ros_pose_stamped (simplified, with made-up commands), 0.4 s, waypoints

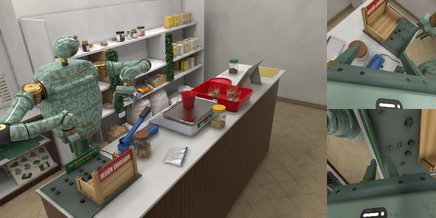R 278 -213 127, 1 0 -100, 100 -6 1, 28. L 388 90 307, 31 -63 -72, -90 -44 0, 110. Base. Camera 1422 -816 942, -56 70 -44, 79 61 -5
right_pose: {position: {x: 0.2780, y: -0.2135, z: 0.1265}, orientation: {x: 0.729, y: 0.685, z: 0.006, w: 0.004}}
right_gripper: {position: 0.0282}
left_pose: {position: {x: 0.3881, y: 0.0903, z: 0.3066}, orientation: {x: 0.788, y: -0.487, z: 0.318, w: 0.200}}
left_gripper: {position: 0.1100}
base: {forward: 0.0000, left: 0.0000, turn_left: 0.000}

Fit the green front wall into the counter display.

right_pose: {position: {x: 0.2670, y: -0.2209, z: 0.0945}, orientation: {x: 0.709, y: 0.705, z: 0.001, w: 0.003}}
left_pose: {position: {x: 0.3882, y: 0.0902, z: 0.3066}, orientation: {x: 0.788, y: -0.487, z: 0.318, w: 0.199}}
